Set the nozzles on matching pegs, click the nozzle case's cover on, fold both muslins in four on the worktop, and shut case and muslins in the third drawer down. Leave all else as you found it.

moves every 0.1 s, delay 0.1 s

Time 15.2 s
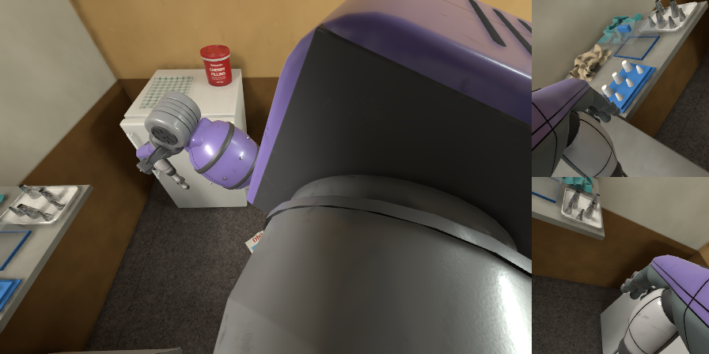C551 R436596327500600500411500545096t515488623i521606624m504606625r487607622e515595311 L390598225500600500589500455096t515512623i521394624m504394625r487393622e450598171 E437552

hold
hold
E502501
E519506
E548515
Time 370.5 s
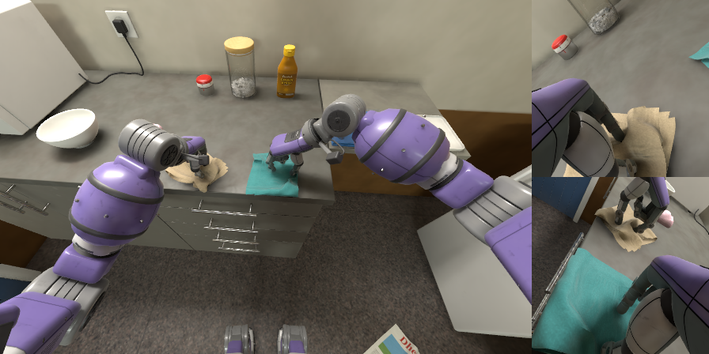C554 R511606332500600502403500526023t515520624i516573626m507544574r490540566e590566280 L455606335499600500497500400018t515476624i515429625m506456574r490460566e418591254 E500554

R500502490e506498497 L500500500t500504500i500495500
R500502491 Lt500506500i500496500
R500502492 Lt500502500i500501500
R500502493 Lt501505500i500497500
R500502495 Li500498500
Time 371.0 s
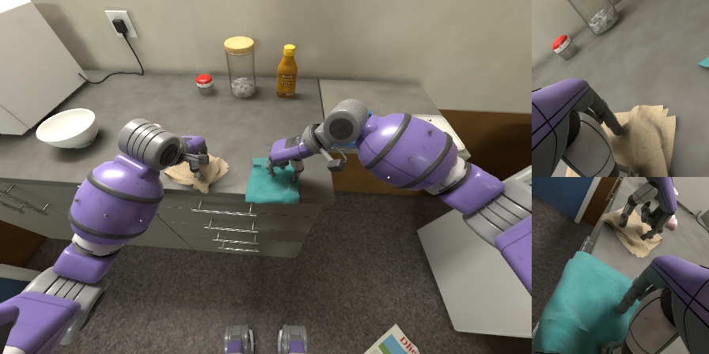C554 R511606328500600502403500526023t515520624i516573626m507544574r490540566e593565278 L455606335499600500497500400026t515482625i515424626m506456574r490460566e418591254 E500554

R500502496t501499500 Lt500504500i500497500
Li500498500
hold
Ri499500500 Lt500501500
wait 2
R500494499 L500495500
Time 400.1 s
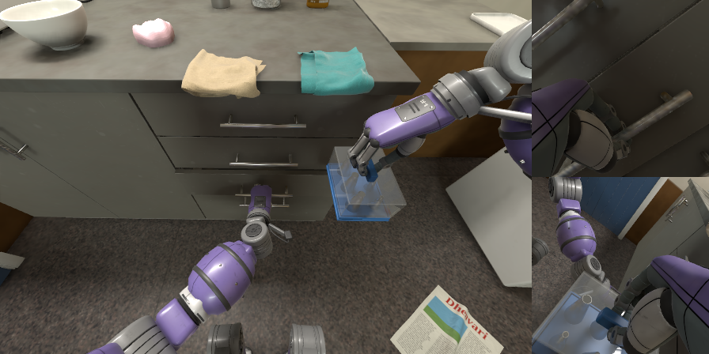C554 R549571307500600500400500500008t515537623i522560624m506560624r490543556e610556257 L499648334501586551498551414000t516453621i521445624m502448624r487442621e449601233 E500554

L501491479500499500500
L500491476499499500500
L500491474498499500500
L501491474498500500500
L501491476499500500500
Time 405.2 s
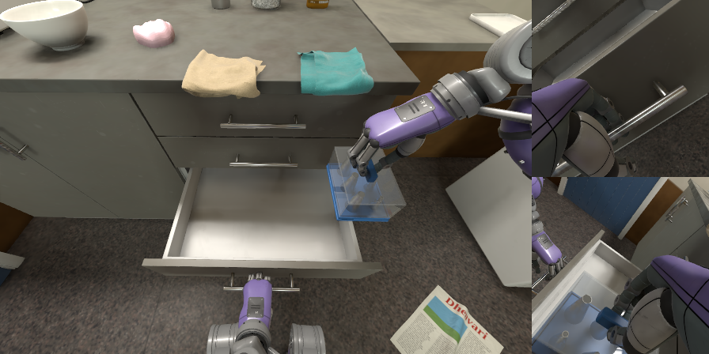C554 R549571307500600500400500500008t516537623i523560624m506560624r490543556e610556257 L498649261501599515499515401025t515472624i522432625m504432624r487432621e435592187 E500554

hold
L499499502
R500500500 L499497502m500497501r500501501
Re499497498 L499493502e499495502
Re499493495 L499489502i500501500m500498501e499491502
Re499490494 L500486502e499487502
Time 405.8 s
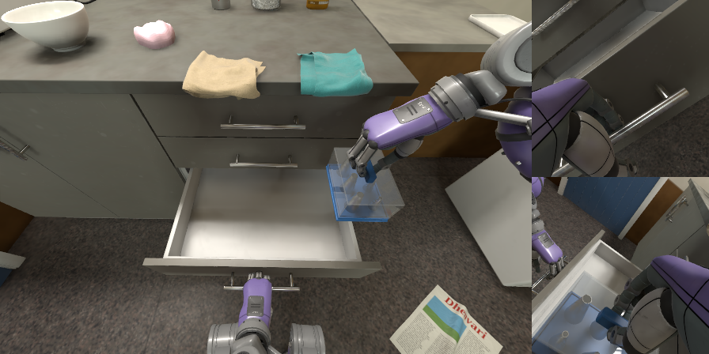C554 R549573308500600500400500500008t516537623i523560624m506560624r490543556e610557257 L498648262501599515499515401027t515473625i521431625m504431626r487430623e435593188 E500554

Re499489493 L500482501i500503500m500498500r500504498e500486500
Re499487493 L500479501i500505500m500499499r500505498e500483499
Re498487493 L500479501i500503500m500499499r500501499e500483500
Re498487493 L500480501i500501500e500482500
Re498487493 L500481500i500499500m500499500e500483500
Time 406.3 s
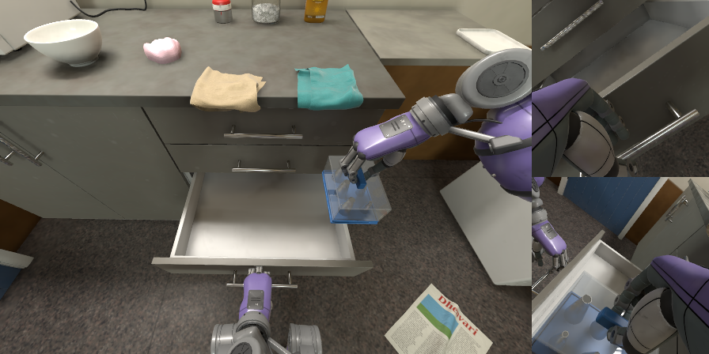C554 R549584311500600500400500500008t516537623i523560624m506560624r490543556e609561256 L498648266501599516499516401025t515473625i521434625m504432625r487434621e435594191 E500554

Re498486494 L499482499e500483500
R499499500e498488495 L499484499m500502500e499485500
Re498490496 L500485499e500487500
R500498500e499492497 L500488499e500489500
Re499493497 L500491500e500492500
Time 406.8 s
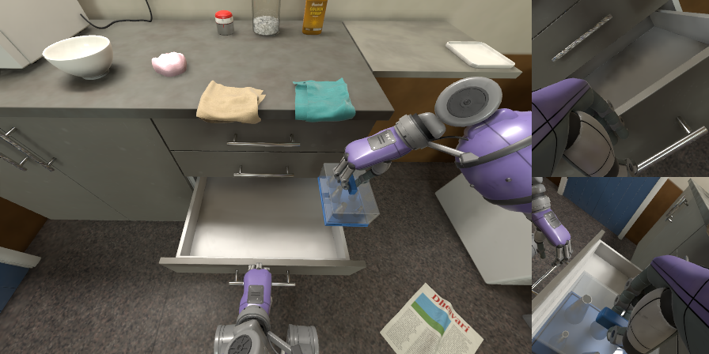C554 R549592313500600500400500500008t516537623i523560624m506560624r490543556e608563255 L498648267501599515499515401025t515473625i521433626m504433625r487433621e435594193 E500554

L500495500e500495500
L500498499
hold
hold
hold
hold
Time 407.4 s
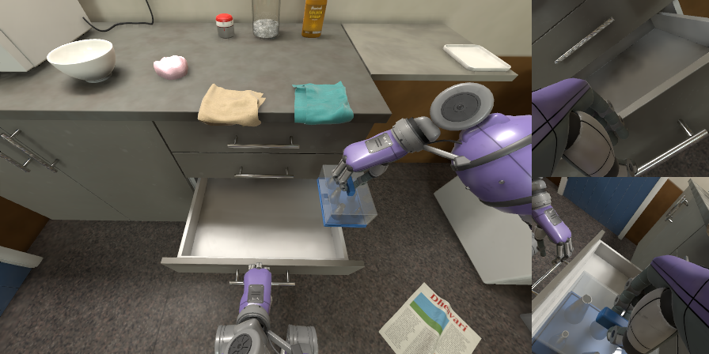C554 R549594313500600500400500500008t516537623i523560624m506560624r490543556e608564255 L498648267501599515499515401025t515473625i521433626m504433625r487433621e435594193 E500554

R499503499 L499492501t500501500i500498500m500499500r500498500
R497510498 L498484503501501500500t500502500m500498500r500497500
R495517496 L496478508502503500500t500504500i500496500m500497500r500496500
R494520496500499500500 L492475513503504500500t500502500i500499500m500498500r500498500
R494521496 L489477519505506499500t500504500i500496500m500496500r500496500
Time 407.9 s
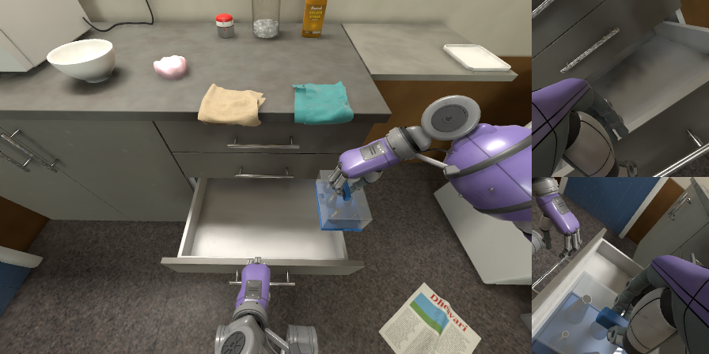C554 R548599312500600500400500500008t516537623i523560624m506560624r490543556e607566254 L496641270501599517496517402030t515476625i521430626m504431625r487430621e433594193 E500554

R494522496 L486480523507507499500t500501500i500499500m500498500r500499500
R495523497 L484481525507508499500t500505500i500495500m500495500r500495500e471497521
R496523498 L484481526507508499500t500501500i500499500m500499500r500499500
R497524498 L484481527508509499500t500505500i500495500m500495500r500495500
R498523499 L485482526508508498500t500501500i500499500m500499500r500499500
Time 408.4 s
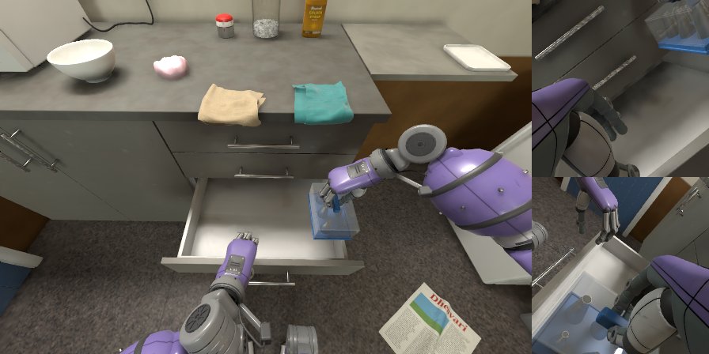C554 R545614310500600500400500499008t516537623i523560624m506560624r490543556e605571251 L488629284506595530481530407039t515480625i521426626m504426626r487425621e418592204 E500554

R499523499 L484481526508508498500t500506500i500494500m500495500r500495500
R500522500 L485481524508507498500i500496500
R500522500 L486479524509506497500
R500523500 L487479522510505496500e479488512
R500523499 L488479521511504496500e482488509
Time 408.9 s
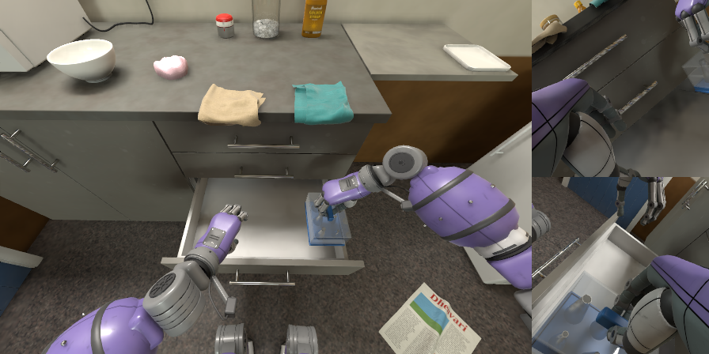C554 R545625310500600500400500499008t516537623i523560624m506560624r490543556e603574249 L481620297514590541472544414049t515485625i521421626m504421626r487421621e407587211 E500554

R500523499 L488478521512503496500
R500523500 L489478521512503496500
R500523500 L489479520511504496500
R499523500 L488478521511504495500
R500523500 L488478521512503495500
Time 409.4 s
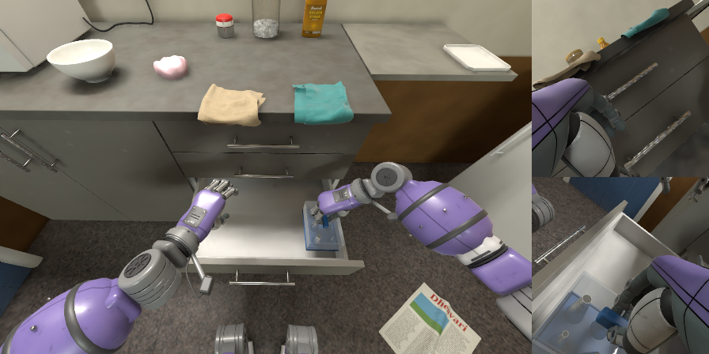C554 R545640310500600500400500499008t516537623i523560624m506560624r490543556e598580248 L475606310525577559471564429050t515486625i521421626m504421626r487421621e398581215 E500554

R500523500 L489478521512503495500
R500522500 L489479520511503496500
R500517500 L491483516509503497500
R500511500 L494489511506502497500
R500505499 L497495505
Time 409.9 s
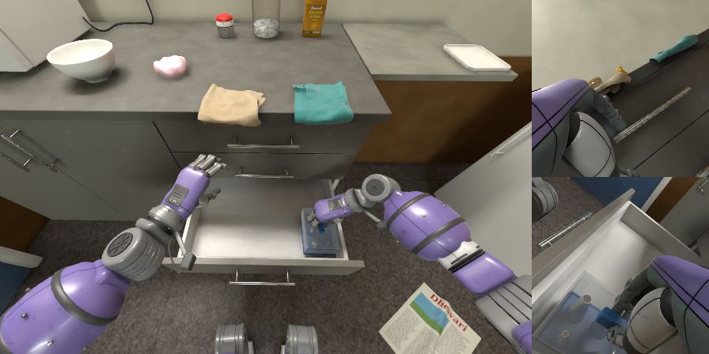C554 R545650310500600500400500499008t516537623i523560624m506560624r490543556e594583248 L470596319533564569472577443050t515486625i521421626m504421626r487421621e400582214 E500554

R499501499
L500499500
hold
hold
hold
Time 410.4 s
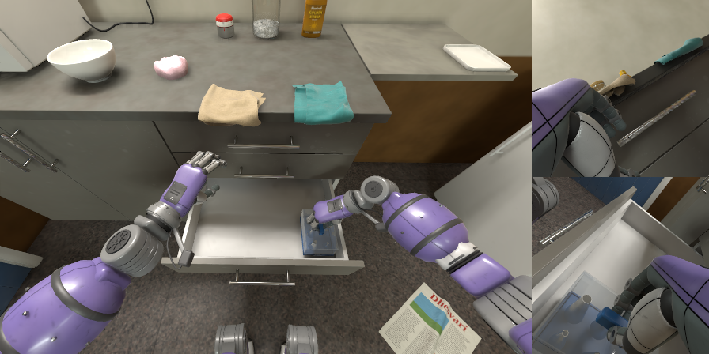C554 R545651310500600500400500499008t516537623i523560624m506560624r490543556e594583248 L470596320534563570473578444050t515486625i521421626m504421626r487421621e400583214 E500554

R500499501
hold
R500498501
hold
hold
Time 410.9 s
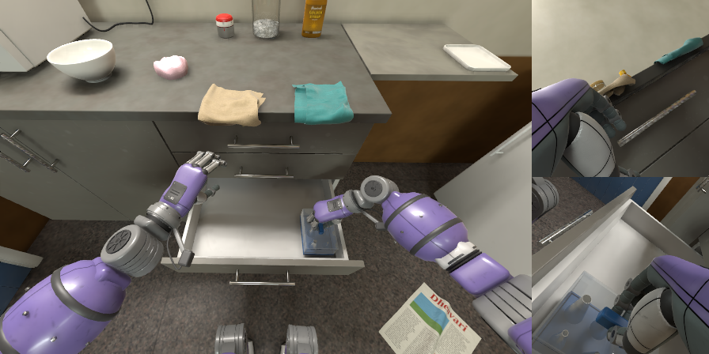C554 R545651310500600500400500499008t516537623i523560624m506560624r490543556e594583248 L470596320534563570473578444050t515486625i521421626m504421626r487421621e400583214 E500554

hold
hold
hold
hold
R500503500
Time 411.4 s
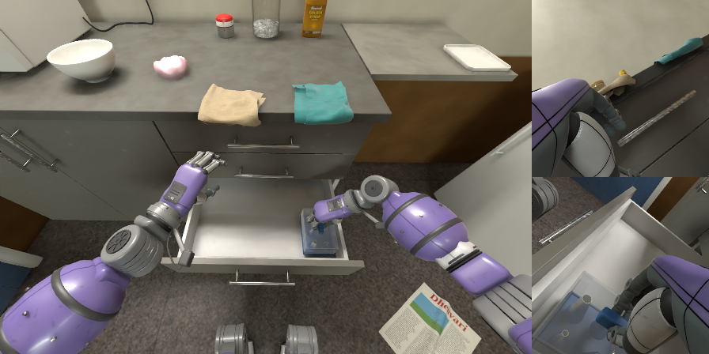C554 R545651310500600500400500499008t516537623i523560624m506560624r490543556e594583248 L470596320534563570473578444050t515486625i521421626m504421626r487421621e400583214 E500554

R500507500
R500507500
R500506500
R500505500 L500500500
R500505500
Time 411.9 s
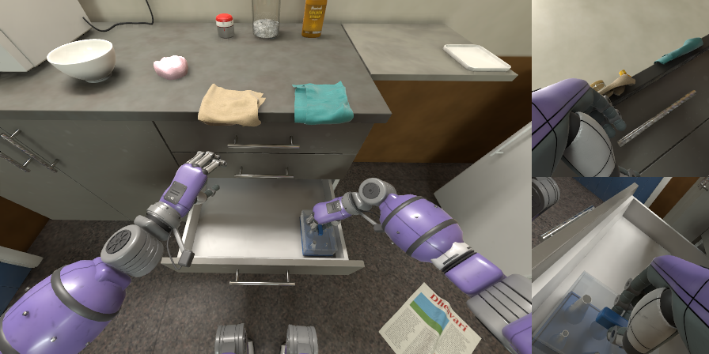C554 R545655310500600500400500499008t516537623i523560624m506560624r490543556e592584249 L470596320534563570473578444050t515486625i521421626m504421626r487421621e400583214 E500554

R500504500
hold
R499502499500499500500
hold
R499502499500500500500
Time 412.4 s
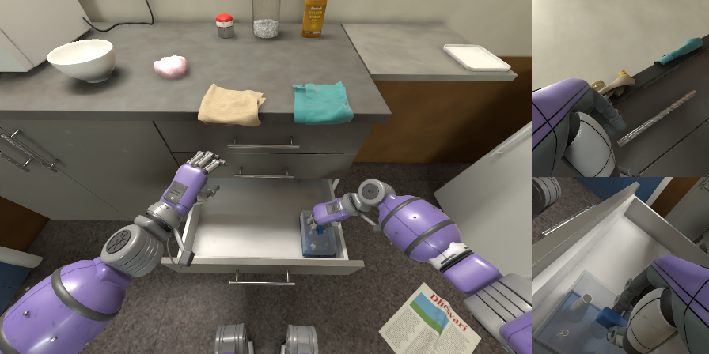C554 R545656311500600500400500498008t516537623i523560624m506559624r490543556e592584249 L470596320534563570473578444050t515486625i521421626m504421626r487421621e400583214 E500554

hold
R499503499t502524489i499487495m499488494
R499502500t500509497i500495498m500496498
R499501500t500499500i500501500m500501500
R500500500t500499500i499502500
Rt500499500i499502500m500502500
Rt500499500i500502500m500502500
Rt500493500i500506500m500506500r500499501
Rt499490501i501507501m500507501r500499505
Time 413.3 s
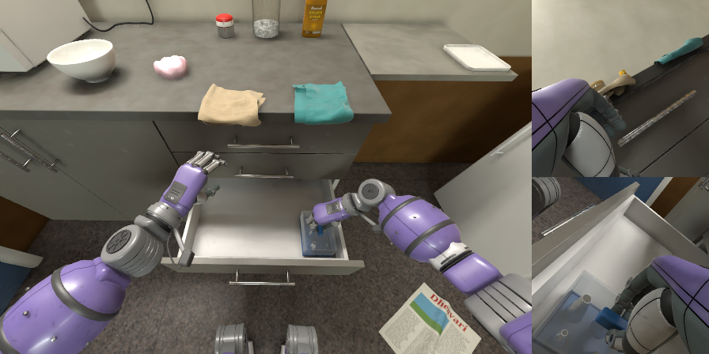C554 R545656311500600500400500498013t516534623i523562624m506562624r490543556e592584249 L470596320534563570473578444050t515486625i521421626m504421626r487421621e400583214 E500554

Rt499490501r500499505
Rm500503501r500499505
R500501500t499493501i500503501m500503501r500499505
Rt499490500i500506500m500506500r500499505
Rt499490500i500506500m500505500
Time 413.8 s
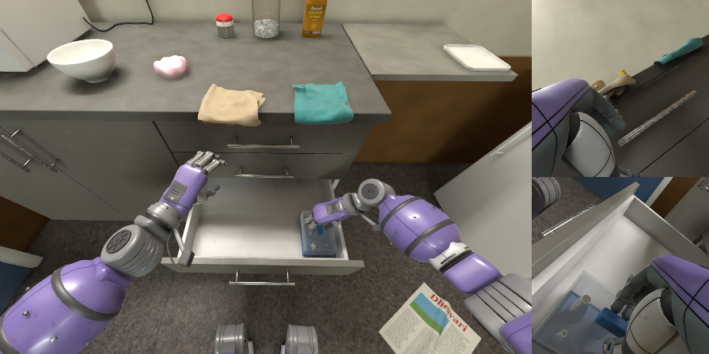C554 R545656311500600500400500498030t515524624i523569625m506569625r490541563e592584249 L470596320534563570473578444050t515486625i521421626m504421626r487421621e400583214 E500554

Rt499491500i500506500
Ri500505500
Rt500497500
Rt501501500i500502500
Rt501512499i500495500m500496499r500500499
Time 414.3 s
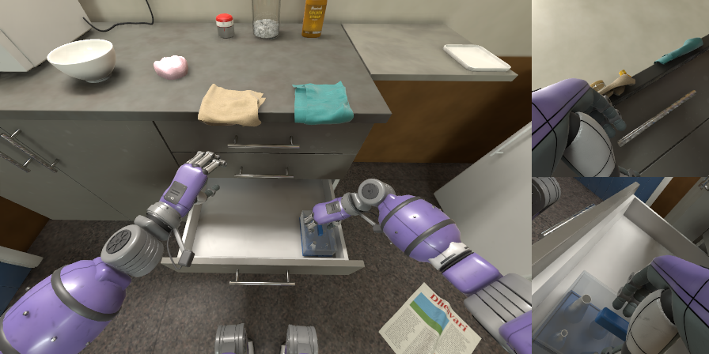C554 R545656311500600500400500498045t514515624i523576625m506574625r490541566e592584249 L470596320534563570473578444050t515486625i521421626m504421626r487421621e400583214 E500554

Rt502523496i499489499m500491498r500500497
Rt503533491i499484497m499486496
Rt500494501i501502500m500504501r500500501
R500500500i501509502
Rt499478504i501512502m501511503
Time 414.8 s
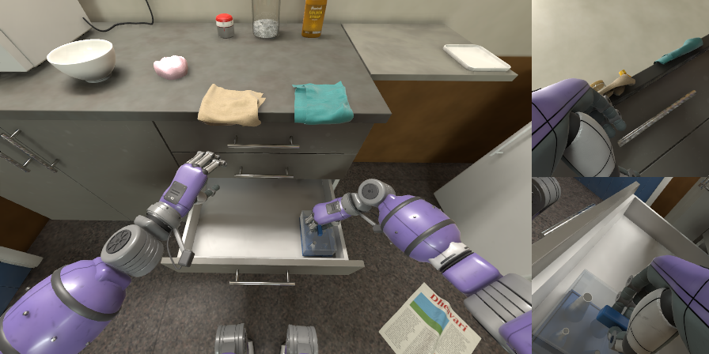C554 R545656311500600500400500498029t515527623i523569624m506571624r490541565e592584249 L470596320534563570473578444050t515486625i521421626m504421626r487421621e400583214 E500554

Rt499490502m500504501
R500499500t500494501i500506501
R500491500t500496500i500505500m500502500
R500480500t500498500i500501500m500502500
R500468500i500501500m500503500
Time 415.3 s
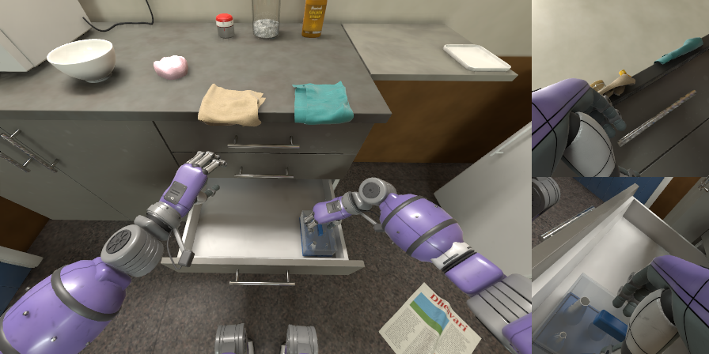C554 R545651310500600500400500498047t515515625i524578625m506576625r490541566e593583249 L470596320534563570473578444050t515486625i521421626m504421626r487421621e400583214 E500554

R500462500t500499500i500501500m500504500
R498463501500502502500
R496468501501505505500t500499500i500502500m500503500
R493475502502507507500t500499500
R491479503502509509500t500498500i500502500
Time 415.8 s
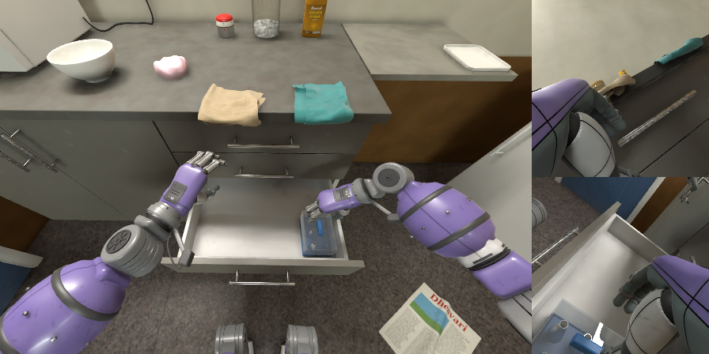C554 R543633311494600503400494505051t515514625i524580626m506580625r490541566e600579246 L470596320534563570473578444050t515486625i521421626m504421626r487421621e400583214 E500554

R490483504502510510500m500501500
R489484503502511511500t500498500m500502500
R489483502503511511500i500501500
R490484503503511510500t500498500i500501500 Lt500501500i500499500m500499500r500499500
R489484503503511510500t500499500m500501500 L499497501501500500500
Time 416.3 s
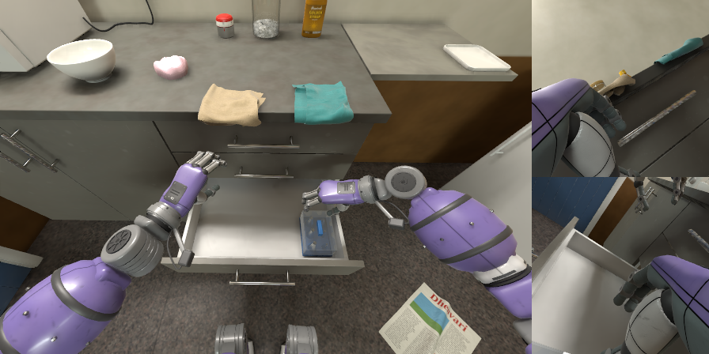C554 R537624313477597510406475523055t515512625i524582626m506582625r490541566e601580239 L470596320534563570473578444050t515486625i521421626m504421626r487420621e400583214 E500554

R488483503503511510500t500498500i500502500m500501500 L497494503502500499500t500502500i500498500m500498500r500498500
R489483503503511511500t500499500m500501500e501502487 L495490504503500499500r500498500
R489484503503511511500t500498500i500502500m500502500e499503487 L495488505503500498500t500502500i500498500m500498500r500498500
R488484503503510510500 L494487505504500498500t500502500i500498500m500498500r500498500
R486483503504510510500i500501500 L494487505504500498500t500502500i500498500m500498500r500498500
